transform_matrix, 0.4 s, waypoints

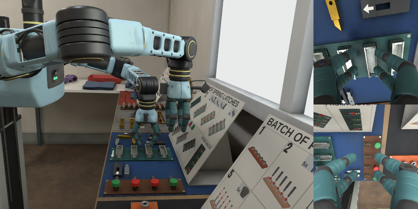R 508 -196 190, -1 0 -100, 0 -100 0, 29, tips 19 -23 131, 19 23 131, -19 23 131, -19 -23 131. L 436 21 49, 1 0 -100, 99 -14 0, 30, tips 19 23 131, 19 -23 131, -19 -23 131, -19 23 131. Base. Camera 371 -888 419, 11 97 -24, 99 -10 4
right matrix: 1.000 -0.001 -0.005 0.508 -0.001 -1.000 0.001 -0.196 -0.005 -0.001 -1.000 0.190; gripper: 0.029; thumb: 0.019 -0.023 0.131; index: 0.019 0.023 0.131; middle: -0.019 0.023 0.131; ring: -0.019 -0.023 0.131
left matrix: 0.141 0.990 0.005 0.436 0.990 -0.141 0.004 0.021 0.005 0.004 -1.000 0.049; gripper: 0.030; thumb: 0.019 0.023 0.131; index: 0.019 -0.023 0.131; middle: -0.019 -0.023 0.131; ring: -0.019 0.023 0.131
base: 0.000 0.000 0.000

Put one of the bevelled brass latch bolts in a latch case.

right matrix: 1.000 -0.001 -0.005 0.508 -0.001 -1.000 -0.001 -0.196 -0.005 0.001 -1.000 0.190; thumb: 0.019 -0.022 0.131; index: 0.019 0.022 0.131; middle: -0.019 0.022 0.131; ring: -0.019 -0.022 0.131
left matrix: 0.762 0.647 0.002 0.384 0.647 -0.762 -0.001 0.106 0.001 0.002 -1.000 0.059; ring: -0.019 0.022 0.131
